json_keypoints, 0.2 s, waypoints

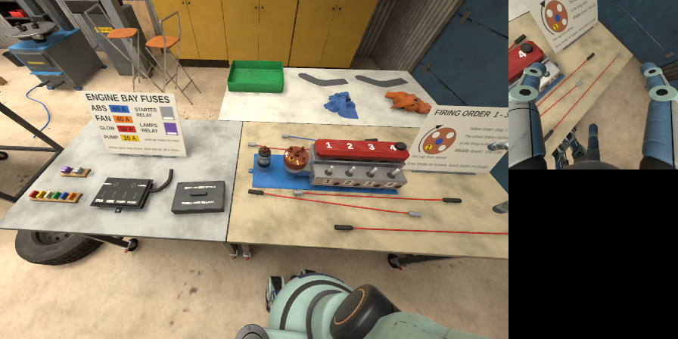R 281 -342 395, 32 -60 -73, -93 -35 -11, 142, tips 0 -82 147, 71 41 147, -71 41 147. Base. Head 5 56. Camera 43 217 696, 56 5 -83, 9 -100 0
{"arm": {"points": [243.5, -269.1, 482.6, 356.6, -312.9, 403.6, 206.1, -370.4, 386.2], "thumb": [0.0, -81.8, 146.7], "index": [70.7, 40.8, 146.7], "middle": [-70.7, 40.8, 146.7]}, "base": [0.0, 0.0, 0.000], "head": [0.092, 0.969]}

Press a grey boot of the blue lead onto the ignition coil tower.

{"arm": {"points": [242.2, -268.9, 483.1, 355.3, -312.9, 404.0, 204.6, -370.2, 386.7]}, "base": [60.3, 18.5, -0.001]}
